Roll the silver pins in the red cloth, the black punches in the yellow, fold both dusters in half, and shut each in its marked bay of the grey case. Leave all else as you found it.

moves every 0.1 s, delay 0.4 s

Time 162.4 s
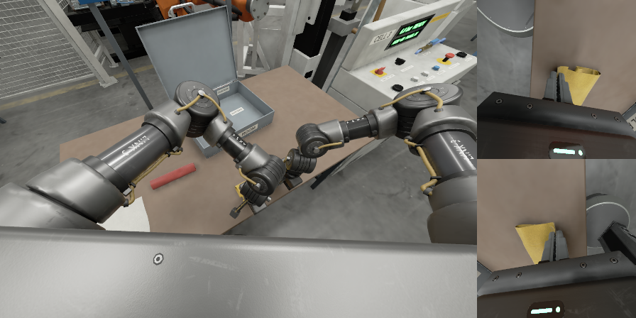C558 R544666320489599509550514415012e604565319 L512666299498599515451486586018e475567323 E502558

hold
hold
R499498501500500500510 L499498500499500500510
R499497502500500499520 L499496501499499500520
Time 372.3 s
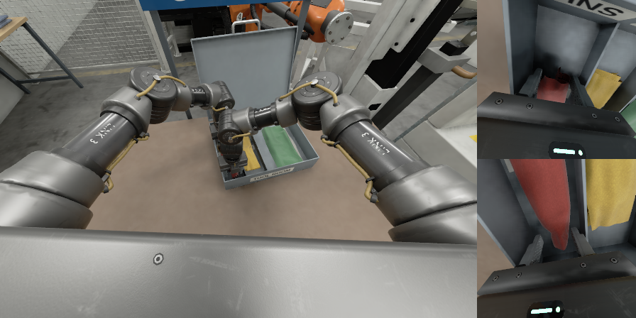C558 R495664330500600500596500527056e547562326 L484664372500600500596500527056e448562332 E502558

R500465498500500500494 L499465501500500500494
R499465499 L499465499
R499466500 L498466500
R499479499 L499479499
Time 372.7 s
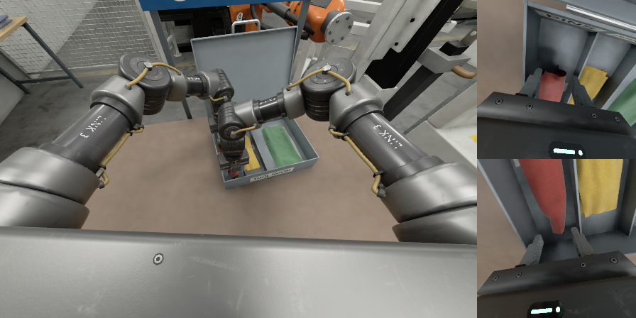C558 R496654328500600500596500527056e550553327 L483654375500600500596500527056e446554333 E502558

L500493499
hold
R500501501
hold
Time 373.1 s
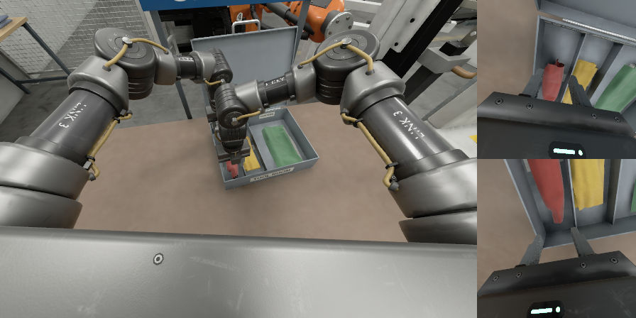C558 R496639328500600500596500527056e551543327 L482639375500600501596499527050e443545333 E502558

hold
hold
hold
hold
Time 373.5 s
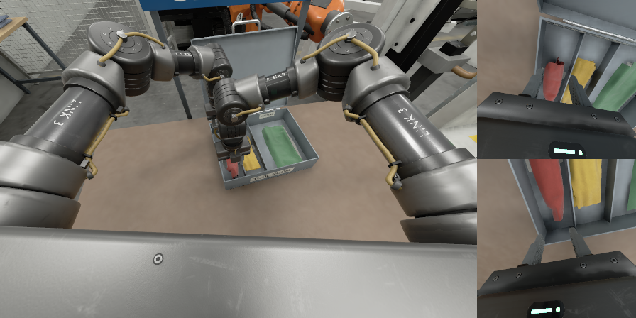C558 R496638327500600500596500527050e551543327 L482639375500600500596499527050e443545333 E502558

hold
hold
hold
hold
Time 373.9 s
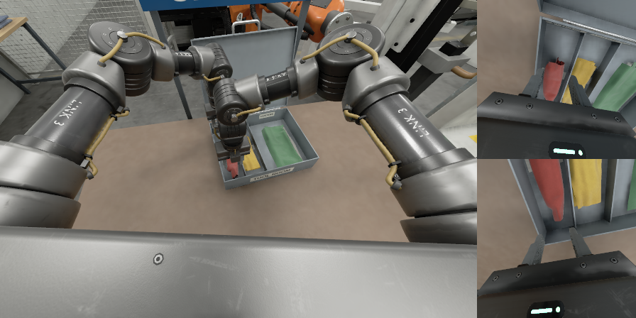C558 R496638327500600500596500527050e551543327 L482638375500600500596499527050e443545333 E502558

hold
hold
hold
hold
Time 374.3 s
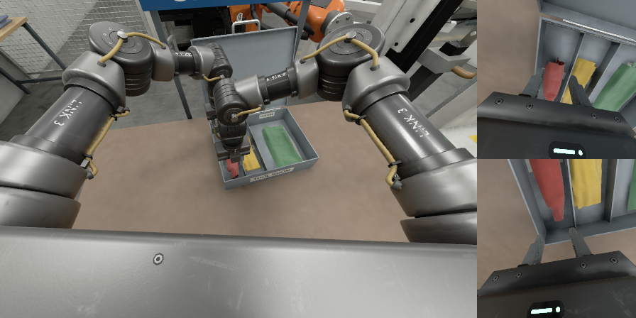C558 R496638327500600500596500527050e551543327 L482639375500600500596500527050e443545333 E502558

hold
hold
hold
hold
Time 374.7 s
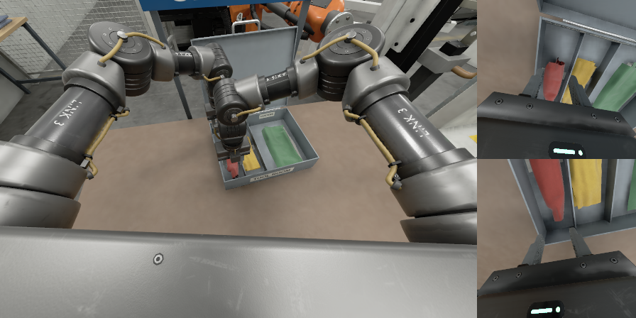C558 R496638327500600500596500527050e551543327 L482639375500600500596500527050e443545333 E502558

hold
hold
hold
R506486508502505504497 L490495494500497500500
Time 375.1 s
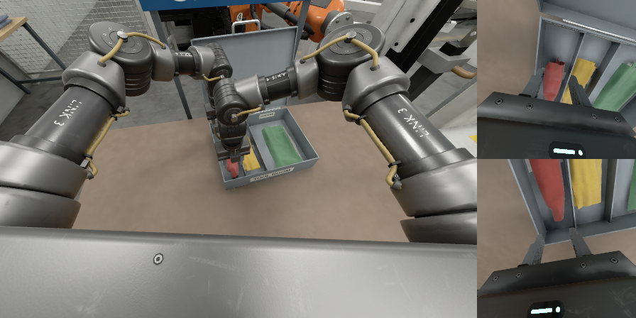C558 R496638327500600500596500527050e551543327 L482639375500600500596500527050e443545333 E502558

R513473515505510509495 L481492489500493500500
R516466519506513511500 L477490486500492500500
R517466518506513511497 L477490485499492500500
R516467519506513511500 L477490486499492500500
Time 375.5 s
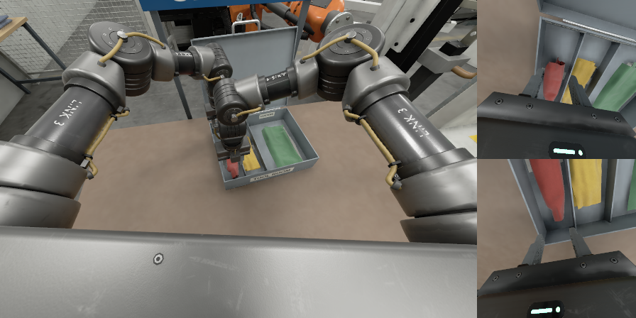C558 R496638327499600500596500526050e553542327 L482638374500600500596500527050e441544333 E502558

R514467521506513511500 L476491485500492500500
R512468523506513511500 L476492484500492500500
R510470525506513510496e531488493 L477492484499492500500
R507472525506513510500e525490493 L478493483499493501500
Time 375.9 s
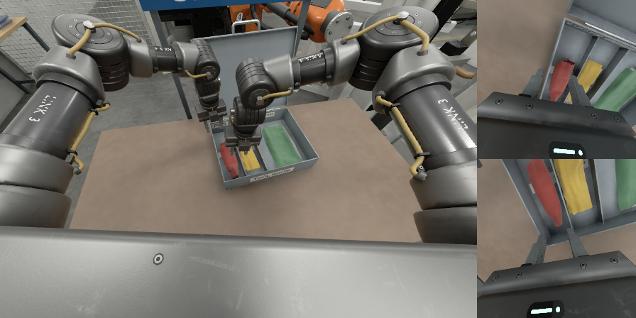C558 R503624335485598511599514509042e573535327 L472634369500600500592500538050e427541333 E502558

R506472526506513511500e523493493 L477494482500493501500
R505474526506512511500e521494493 L478496482500493500500
R503475528506512511497e518496494 L479497481499494500500
R503474530506513511500 L479497480499494500500
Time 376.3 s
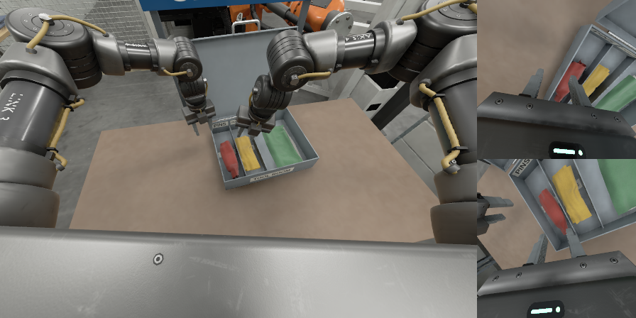C558 R507611345473593523595529492038e586531324 L463631362500600500587500549050e414538330 E502558

R503475530506513511500 L480497479500495500500
R503474530506513511500 L480498479500495500500e475495489
R503474529506513510497 L480499479499494500500e477495489
R503474529507513510500 L480499479499494500500e480493489
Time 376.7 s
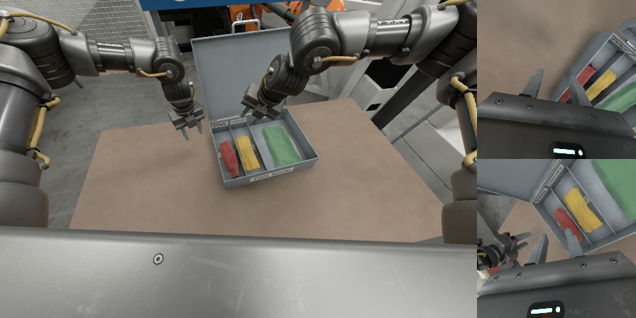C558 R509600357464586537587545478035e594529322 L453629354500600500582500557050e403537327 E502558

R504474530507513511500 L480499479500494500500e481490488
R504475529506513511500 L481499479500495500500e482492488
R504474529506513511496 L481499479499495500500
R504474529506513511500 L480498479499494500500
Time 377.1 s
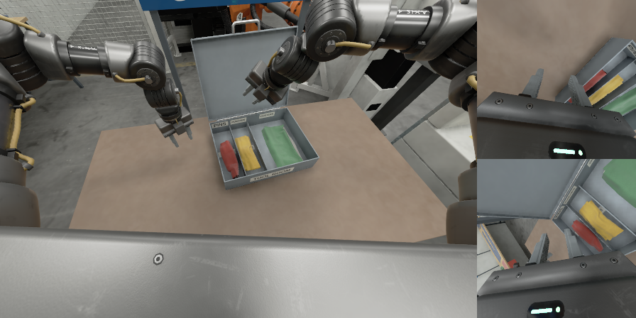C558 R511589370460576551573560468032e598528320 L445628346500600500577500564050e393535322 E502558

R504474529506513511500 L479499479500494500500
R503475530507513511500 L479499479500495500500
R502477531507513510500 L480499479500495500500
R501477534506512510500 L481499479500494500500
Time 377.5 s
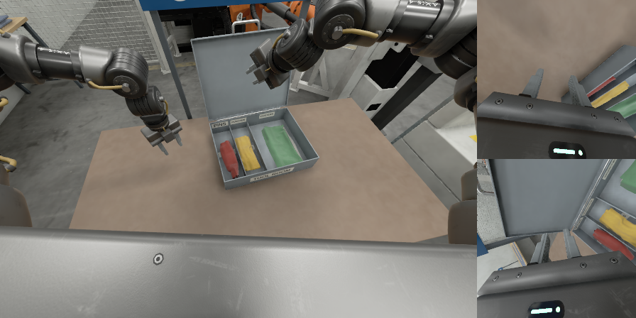C558 R512578382460565565556573461028e599529320 L437628337500600500572500569050e384533316 E502558

R499478538506511509497e485500505 L480499479499494500500
R496481541506511509500e479500507 L480499479499494500500
R494482543505511509496 L480499479500495500500
R493483544505510509500 L480498479500495500500
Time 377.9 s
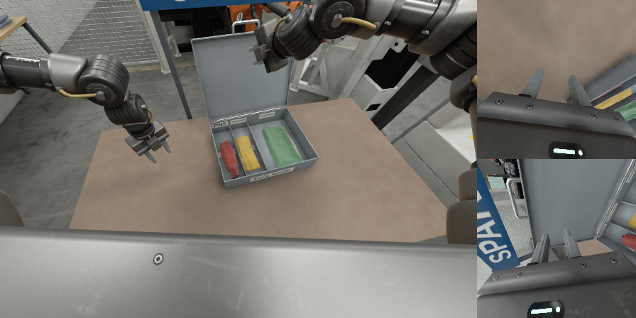C558 R513568395464552577536584459028e597530321 L428627328500600500566500575050e374534309 E502558

R494485541505509508500 L482499481499495501500
R497491526504506505500 L489499487499496501500
R499496509 L496500495
L501499499500500500500
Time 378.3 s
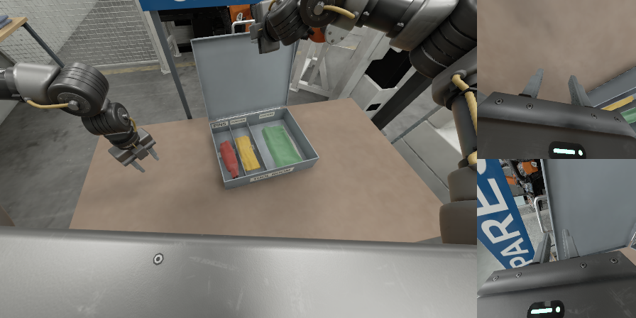C558 R512560413471542586518590461024e587531324 L420627319500600500560500580050e365535300 E502558

hold
R500501501
R498503507
R496505514499500499500
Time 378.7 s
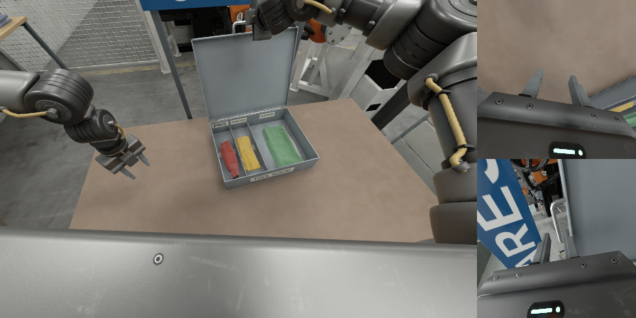C558 R511556422475537589510593464024e582532325 L416627315500600500556500583050e363535297 E502558

R496506517
R495506516
R497506514 L500500500
R497504512501500500500
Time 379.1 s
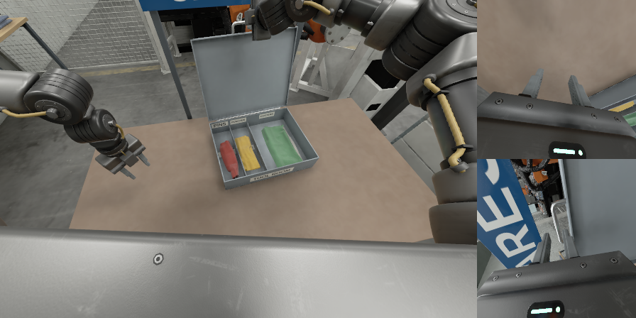C558 R510557424475537589510593464024e579532326 L416626315500600500556500583050e363535297 E502558

R497504511
R497504510
R498504509
R498503507
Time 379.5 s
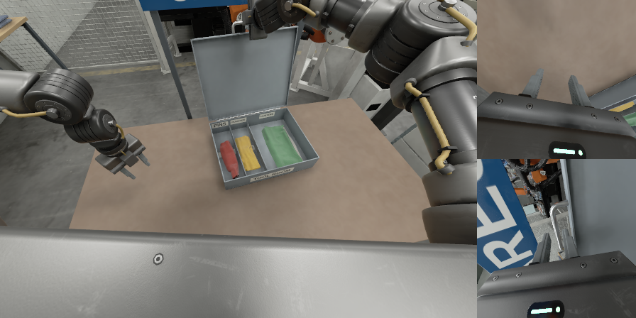C558 R509560431475538589511592463024e573535327 L416627315500600500556500583050e363535297 E502558

R499502505
R499501503
hold
hold
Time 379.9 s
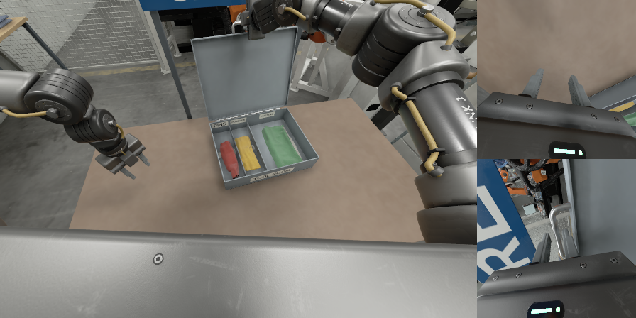C558 R507562435475538589511593464024e568536327 L416627315500600500556500583050e363535297 E502558

hold
R501500500500500500485
hold
hold
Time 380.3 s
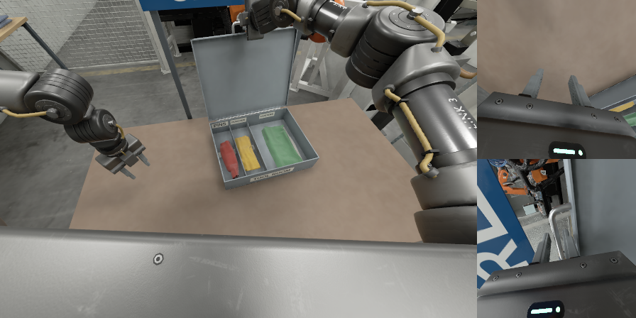C558 R507562436475538589511593464024e567537328 L416627315500600500556500583050e363535297 E502558

hold
hold
hold
hold
hold
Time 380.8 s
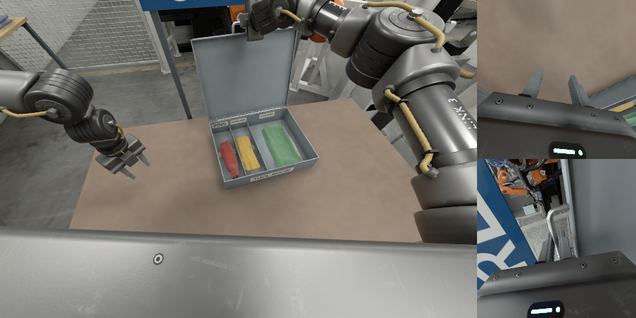C558 R507563436475538589511592463010e567537328 L416627315500600500556500583050e363535297 E502558

R500497500501500500497
R500497500501500500497
R500497500500500500497
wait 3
R500496498
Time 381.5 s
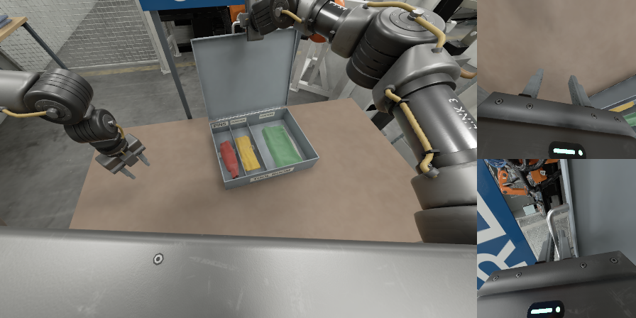C558 R507563436475538589510592463010e567537327 L416627315500600500556500583050e363535297 E502558

R501494495
R502493489500500499500
R504491484499500499500
R505491479498500499500e516487497
R506491476497500499500
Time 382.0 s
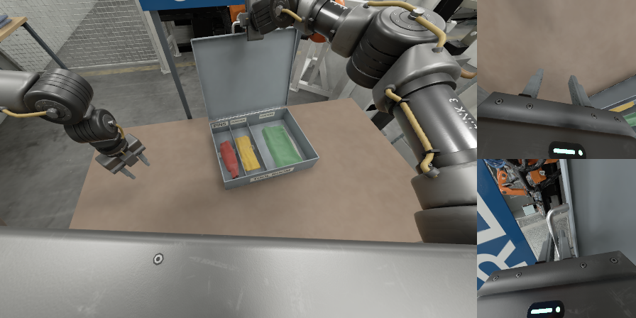C558 R507563435475538589510592463010e568537327 L416627315500600500556500583050e363535297 E502558

R507491472496500498500
R508490468495499498500
R509491465494499498500
R510493463492500497497
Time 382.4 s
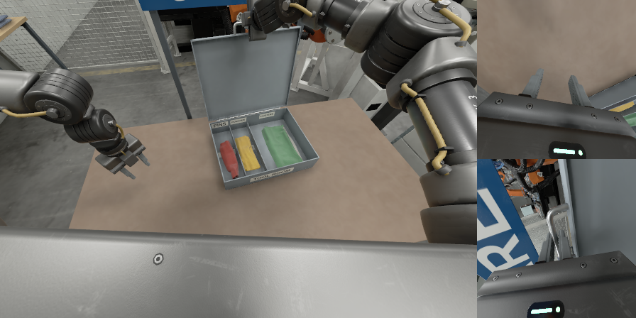C558 R509561428476542587510591459010e575533326 L416627315500600500556501583050e363535297 E502558

R510494460490500496500
R510496460489500496500
R510498460489500496500e506483494
R510499460488500496500e506481493
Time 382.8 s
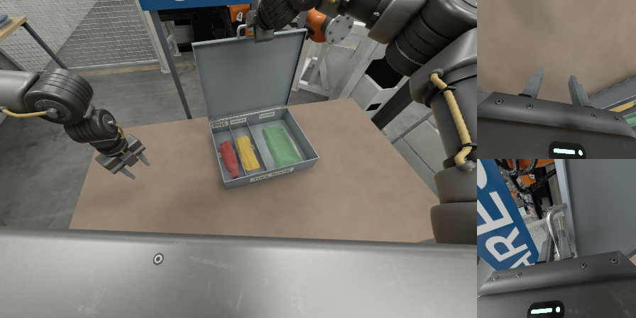C558 R513560414476551583513586451010e582528324 L416627315500600499556501583050e363535297 E502558

R510501460488499496500e504477492
R509507461488499496500e506473489
R510505459488500496500e505471487
R510507459487500496500e504473487
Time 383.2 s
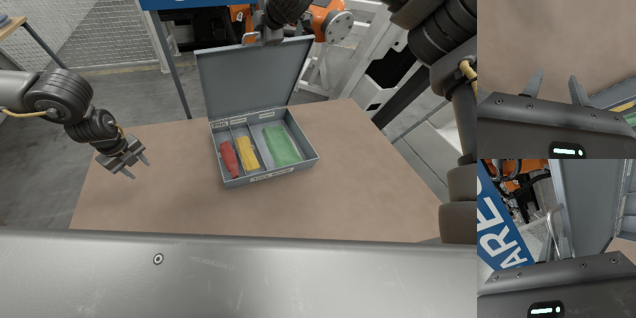C558 R517561398480566573517576437010e586522322 L416627315500600499556501583050e363535297 E502558

R509509462488500496500e504474487
R509511463490500497500e505476487
R509514463491500497500e505481488
R508516463490499497500e504484490
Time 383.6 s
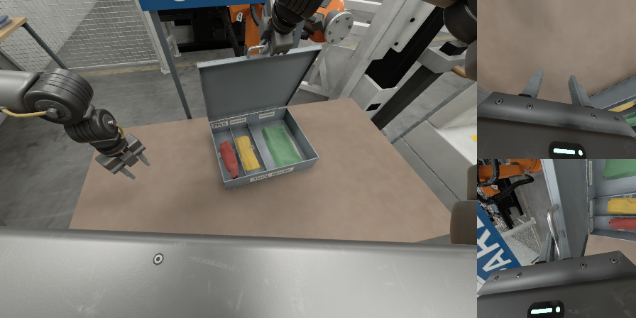C558 R522564383483578560521562424010e588512317 L416626315500600500556501583050e362535297 E502558

R508517465490499497500e504489492
R507518467490500498500e504496496
R507520468490500498500e504503500
R507522469490500498500e504505502
